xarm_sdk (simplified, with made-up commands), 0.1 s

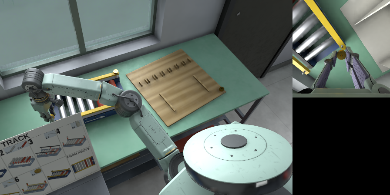R 803 238 123, 0 0 -100, -58 82 0, 24. Base. Camera 132 344 1083, 40 -42 -81, -67 -74 5
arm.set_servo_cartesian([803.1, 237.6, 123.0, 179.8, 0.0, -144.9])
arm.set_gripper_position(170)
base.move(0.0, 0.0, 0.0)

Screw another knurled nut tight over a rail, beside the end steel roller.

arm.set_servo_cartesian([803.4, 237.2, 123.1, 179.6, -0.1, -144.7])
arm.set_gripper_position(100)
